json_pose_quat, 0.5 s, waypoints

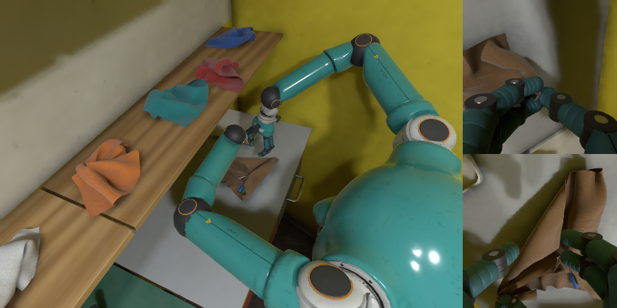R 520 -178 915, 18 11 -98, -98 11 -17, 40, tips 0 -29 146, 12 28 147, -12 28 147. L 605 -48 895, 49 -8 -87, 87 4 49, 0, tips 0 7 147, 12 -5 147, -12 -5 148. Base. Camera 50 418 1659, 50 -49 -71, -75 -66 -7
{"right": {"position": [0.520, -0.178, 0.915], "rotation": [0.105, -0.667, 0.737, -0.018], "gripper": 0.040, "thumb": [0.000, -0.029, 0.146], "index": [0.012, 0.028, 0.147], "middle": [-0.012, 0.028, 0.147]}, "left": {"position": [0.605, -0.048, 0.895], "rotation": [0.212, 0.676, 0.690, 0.147], "gripper": 0.000, "thumb": [0.000, 0.007, 0.147], "index": [0.012, -0.005, 0.147], "middle": [-0.012, -0.005, 0.148]}, "base": [0.000, 0.000, 0.000]}

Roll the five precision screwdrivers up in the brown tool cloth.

{"right": {"position": [0.517, -0.156, 0.914], "rotation": [0.098, -0.667, 0.739, -0.011]}, "left": {"thumb": [0.000, -0.003, 0.142], "index": [0.012, 0.002, 0.144], "middle": [-0.012, 0.005, 0.144]}}
